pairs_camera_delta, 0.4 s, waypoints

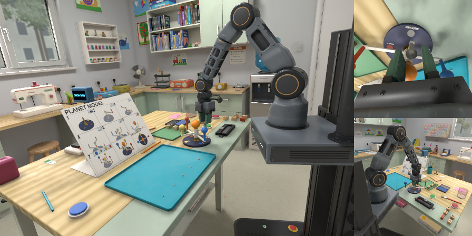R 150 12 1061, 7 96 28, 65 17 -74, 31. Base. Camera 437, -8 -96 -28

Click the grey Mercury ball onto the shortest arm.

position x=+21 y=-61 z=-38 rotation rx=+0.1 ry=+0.0 rz=-0.2 grip=+40
